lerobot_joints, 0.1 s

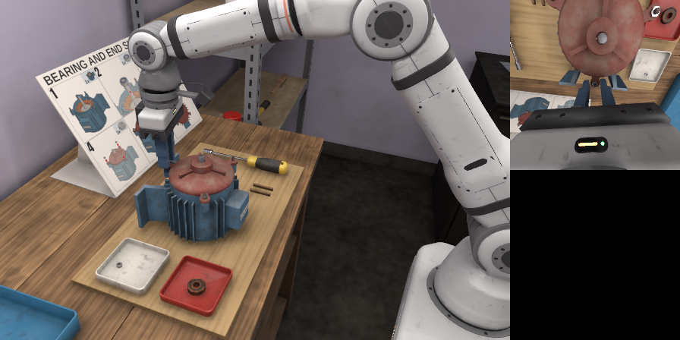R joints -9 35 76 0 70 170, 671 99 153, -1 0 -100, -32 95 0, 20. Torso joints 395. Camera 227 622 602, 35 -74 -57, -89 -46 5
{"j1.pos": -9.2, "j2.pos": 35.0, "j3.pos": 75.5, "j4.pos": -0.1, "j5.pos": 69.9, "j6.pos": 170.4, "grip.pos": 18, "t1.pos": 395.0}

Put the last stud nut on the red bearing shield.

{"j1.pos": -9.2, "j2.pos": 35.0, "j3.pos": 75.6, "j4.pos": -0.1, "j5.pos": 69.9, "j6.pos": 170.4, "grip.pos": 13, "t1.pos": 395.0}
